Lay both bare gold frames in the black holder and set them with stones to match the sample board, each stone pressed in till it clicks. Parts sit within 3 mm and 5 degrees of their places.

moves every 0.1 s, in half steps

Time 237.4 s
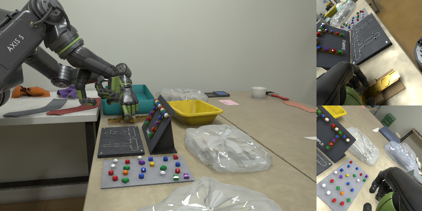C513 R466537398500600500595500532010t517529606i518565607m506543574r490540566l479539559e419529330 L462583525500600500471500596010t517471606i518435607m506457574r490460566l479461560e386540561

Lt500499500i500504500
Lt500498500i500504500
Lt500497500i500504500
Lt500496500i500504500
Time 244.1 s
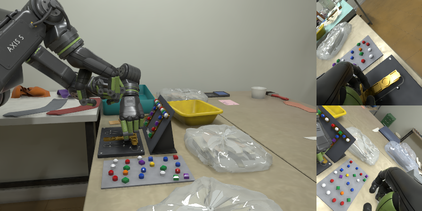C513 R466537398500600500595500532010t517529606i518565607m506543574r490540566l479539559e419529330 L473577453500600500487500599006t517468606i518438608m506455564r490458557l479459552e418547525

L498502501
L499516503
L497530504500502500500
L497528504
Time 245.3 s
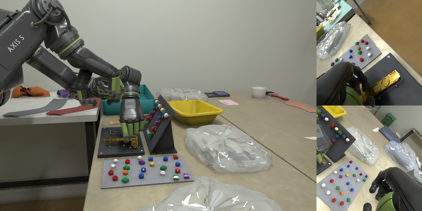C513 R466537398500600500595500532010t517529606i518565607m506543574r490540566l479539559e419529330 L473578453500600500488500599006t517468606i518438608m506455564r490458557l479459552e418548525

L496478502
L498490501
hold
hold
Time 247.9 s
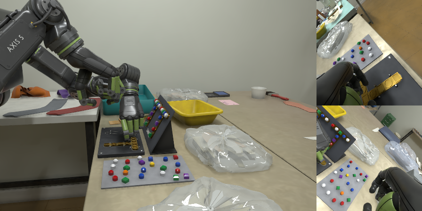C513 R466537398500600500595500532010t517529606i518565607m506543574r490540566l479539559e419529330 L472576456500600500485500599018t517476606i517430607m506457574r490459565l478460558e417547526

L497468565500494500500l501500501
L502466583500494500500
L508466596500496500500l500501501
L512468603500496500500l500501501
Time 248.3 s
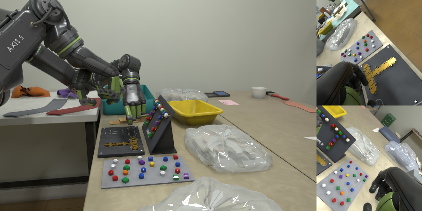C513 R466537398500600500595500532010t517529606i518565607m506543574r490540566l479539559e419529330 L473569474500600500481500598017t517476606i517430607m506457574r490460566l478460559e414544537

L515472608500496500500
L518474609500496500500
L521476607500494500500
L524480608
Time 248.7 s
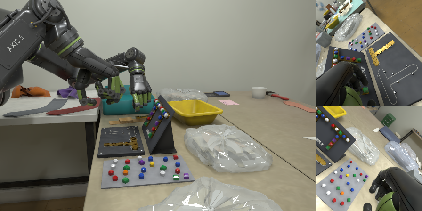C513 R466537398500600500595500532010t517529606i518565607m506543574r490540566l479539559e419529330 L478564497500600500478500597017t517476606i517430607m506457574r490460566l478461559e410539547

L524484608501496502500
L526486607501494502500
L529492605500494500500
L531496599500496500500
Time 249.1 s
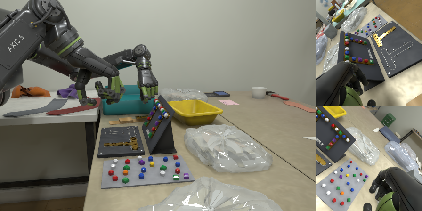C513 R466537398500600500595500532010t517529606i518565607m506543574r490540566l479539559e419529330 L484562520500600499474500597017t517476606i517430607m506457574r490460566l478461559e410532552

L529502584500496500500
L524508566502496499500
L519510544502494499500
L514508526
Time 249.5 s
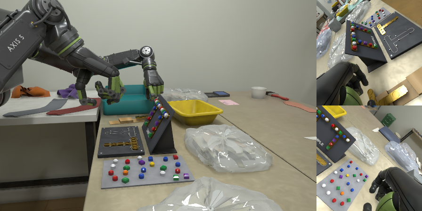C513 R466537398500600500595500532010t517529606i518565607m506543574r490540566l479539559e419529330 L490564533499600499470500596017t517476606i517430607m506457574r490460566l478461559e413528552

L507506512502498499500
hold
L498498501
hold
L498500501
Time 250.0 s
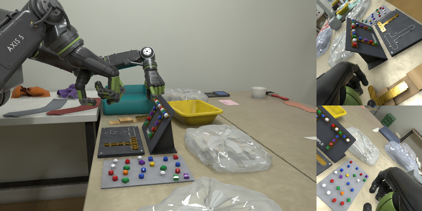C513 R466537398500600500595500532010t517529606i518565607m506543574r490540566l479539559e419529330 L491565534500600500470500595017t517476606i517430607m506457574r490460566l478461559e414527552

L500514500
L500532500
L498552501
L498562501
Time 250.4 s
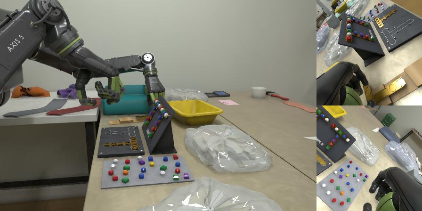C513 R466537398500600500595500532010t517529606i518565607m506543574r490540566l479539559e419529330 L491574535500600500470500595017t517476606i517430607m506457574r490460566l478461559e414530550

L498556501
L500540500
L498526501
L497516499
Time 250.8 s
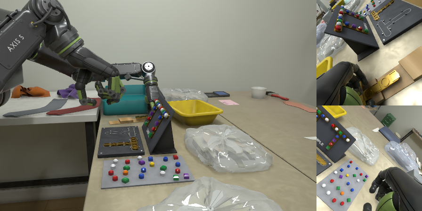C513 R466537398500600500595500532010t517529606i518565607m506543574r490540566l479539559e419529330 L491582535500600500470500595017t517476606i517430607m506457574r490460566l478461559e414532548

L499506498
hold
L498500501i500500501
hold
Lt500495500i500504501
L499500498
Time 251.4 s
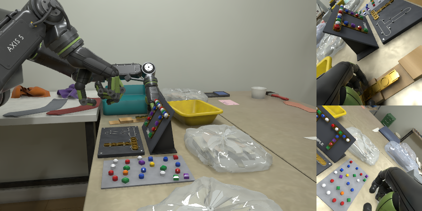C513 R466537398500600500595500532010t517529606i518565607m506543574r490540566l479539559e419529330 L491583535500600500470500595016t517475606i517431607m506457574r490460566l478461559e414533548

L499498498i500505500
Li500505500
Lt500499500i500505500
Lt500498500i500505500
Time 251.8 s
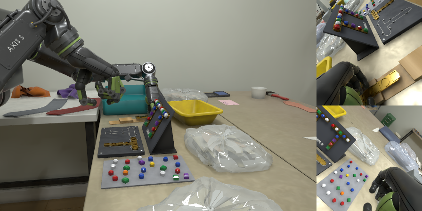C513 R466537398500600500595500532010t517529606i518565607m506543574r490540566l479539559e419529330 L491583534500600500470500595008t517470606i518437608m506457574r490460566l478461559e414533548

Lt500497500i500505500
Lt500497500i500505500
Lt500499499i500502499
Lt501497498i501503498m500500497r500500497l501500498
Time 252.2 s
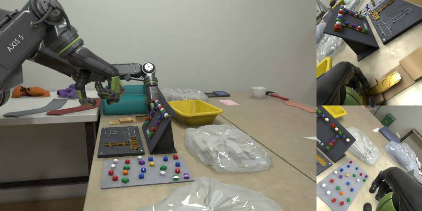C513 R466537398500600500595500532010t517529606i518565607m506543574r490540566l479539559e419529330 L491582534500600500470500595006t517470607i518439608m506457574r490460566l478461559e414533548

hold
Lt501496498i501505498m500500497r500500497l501500497
L497498499t500496498m500500497r500500497
L497488499m500500497l500500498
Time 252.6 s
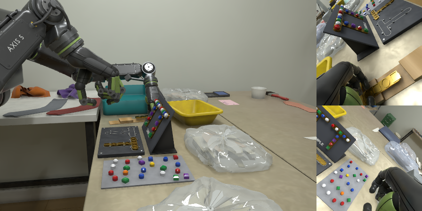C513 R466537398500600500595500532010t517529606i518565607m506543574r490540566l479539559e419529330 L491582534500600500470500595006t518469607i518439608m506457570r490460562l479461556e414533548

L497476499m500500497r500500497l500500498
L500458500
L496452497m500500497r500499498l500499498
L480460488500504500500
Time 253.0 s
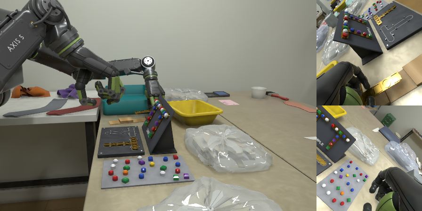C513 R466537398500600500595500532010t517529606i518565607m506543574r490540566l479539559e419529330 L490574534500600500470500596006t518469607i518439608m506457566r490459559l479460553e414531549

L462474472500506500500
L447480451500506500500m500499499r500499499l500499499
L437480434500504500500e451522524
L438482422498504501500e459518517
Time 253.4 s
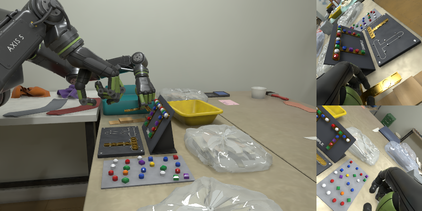C513 R466537398500600500595500532010t517529606i518565607m506543574r490540566l479539559e419529330 L479570522500600501474499597006t518469607i518439609m506456565r490458558l478459552e405535554

L443484415498506501500
L450488411498506501500
L455492408500506500500
L462496404
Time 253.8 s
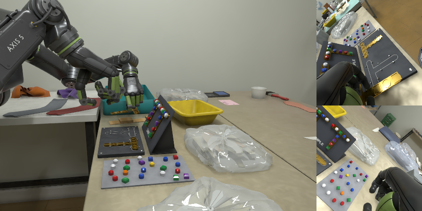C513 R466537398500600500595500532010t517529606i518565607m506543574r490540566l479539559e419529330 L468569503500600501479499598006t518469607i518439609m506456565r490458558l478459552e400539554

L469500405498504501500
L484504415498506501500
L497508427500506500500
L509510450500506500500
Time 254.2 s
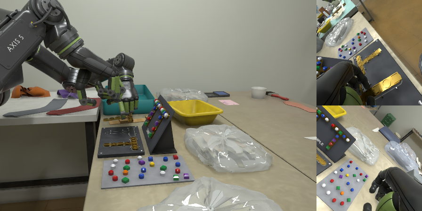C513 R466537398500600500595500532010t517529606i518565607m506543574r490540566l479539559e419529330 L466570485500600501482499598006t518469607i518439609m506456565r490458558l478459552e404543548

R498498501 L514510472
L509506488497504499500
L501500497499502498500
hold
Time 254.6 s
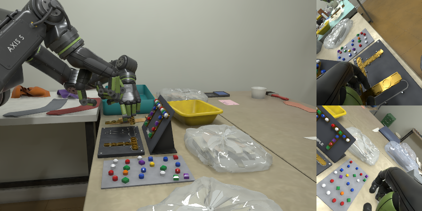C513 R466537398500600500595500532010t517529606i518565607m506543574r490540566l479539559e419529330 L468571483500600500484500599006t518469607i518439609m506456565r490458558l478459552e407544545

hold
L497524504
L498546505500502500500
L498548505500504500500
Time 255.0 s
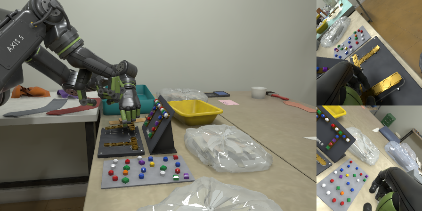C513 R466537398500600500595500532010t517529606i518565607m506543574r490540566l479539559e419529330 L468578484500600500485500599006t518469607i518439609m506456565r490458558l478459552e405546544

L497536504
L496526502
L498516501
L498508501
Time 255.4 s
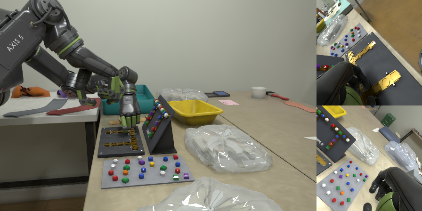C513 R466537398500600500595500532010t517529606i518565607m506543574r490540566l479539559e419529330 L468583484500600500486500599006t518469607i518439608m506456565r490458558l478459552e404547544

hold
hold
L498492501
L498480501
L498468501
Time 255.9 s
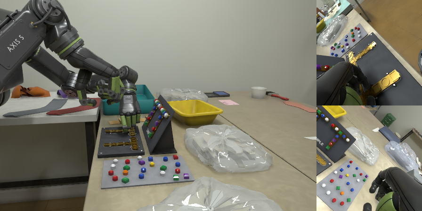C513 R467537398500600500595500532010t517529606i518565607m506543574r490540566l479539559e419529330 L468581484500600500486500599006t518469607i518439608m506456565r490458558l478459552e404547544

L498466501
L498478501
hold
hold
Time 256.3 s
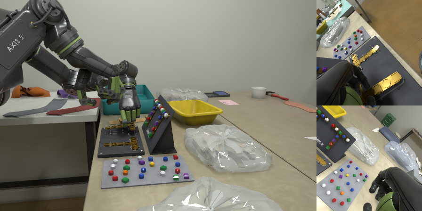C513 R466537398500600500595500532010t517529606i518565607m506543574r490540566l479539559e419529330 L468577484500600500486500599006t518469607i518439608m506456565r490458558l478459552e405546544

hold
L498500501
L497506499
L497518499
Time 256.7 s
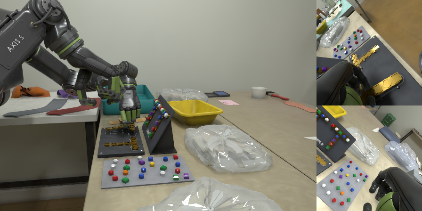C513 R466537398500600500595500532010t517529606i518565607m506543574r490540566l479539559e419529330 L468578484500600500486500599006t518469607i518439608m506456565r490458558l478459552e405546544

L497528499
L498524501
L498516501
hold
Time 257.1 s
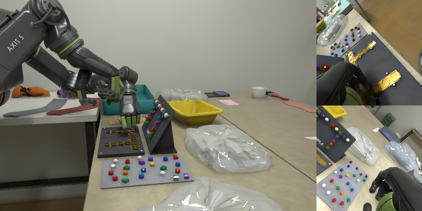C513 R466537398500600500595500532010t517529606i518565607m506543574r490540566l479539559e419529330 L468582484500600500486500599006t518469607i518439608m506456565r490458558l478459552e404547544

hold
hold
L498492501
L498480501
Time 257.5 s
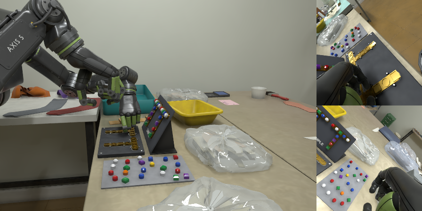C513 R466537398500600500595500532010t517529606i518565607m506543574r490540566l479539559e419529330 L468582484500600500486500599006t518469607i518439608m506456565r490458558l478459552e404547544

L498468501
L497466499
L498478501
hold
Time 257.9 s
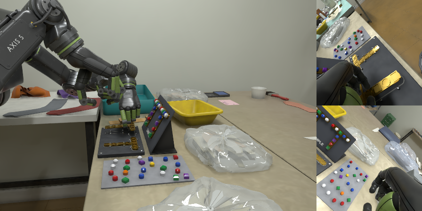C513 R466537398500600500595500532010t517529606i518565607m506543574r490540566l479539559e419529330 L468577484500600500486500599006t518469607i518439609m506456565r490458558l478459552e405546544

L498498501
hold
L497498499500502500500
L498502501
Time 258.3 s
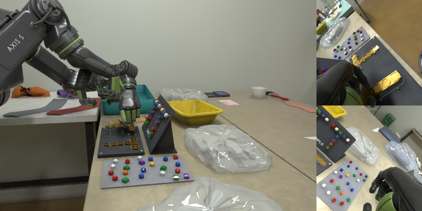C513 R466537398500600500595500532010t517529606i518565607m506543574r490540566l479539559e419529330 L468577484500600500487500599006t518469607i518439609m506456565r490458558l478459552e405546544

L498508501500504500500i501506497r499499499
L498520501
L497528499500504500500
L497524499
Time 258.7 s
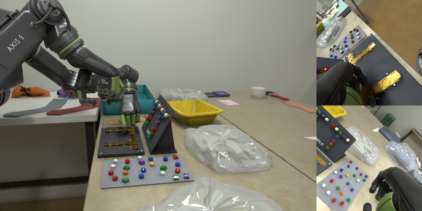C513 R466537398500600500595500532010t517529606i518565607m506543574r490540566l479539559e419529330 L468582483500600500490500599006t518469607i518439609m506456565r490458557l478459552e405547543

L498514501
L498508501
hold
hold
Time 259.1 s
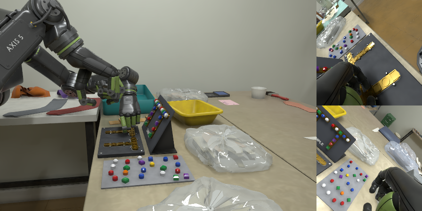C513 R466537398500600500595500532010t517529606i518565607m506543574r490540566l479539559e419529330 L468583483500600500489500599007t518469607i518439608m506456565r490458557l478459552e405547543

L496492502
L496480502
L498470501
L498466501
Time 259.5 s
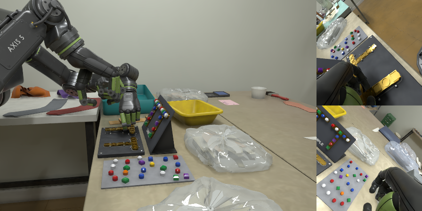C513 R466537398500600500595500532010t517529606i518565607m506543574r490540566l479539559e419529330 L468579483500600501490499599006t518469607i518439608m506456565r490458557l478459552e405546544

L498478501
Lt499497498
hold
L498496501
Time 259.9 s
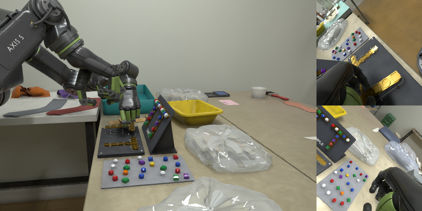C513 R466537398500600500595500532010t517529606i518565607m506543574r490540566l479539559e419529330 L468577484500600501490499599006t517469607i518439608m506456565r490458557l478459552e406545544

hold
L498500501
L498506501500498500500
L498518501
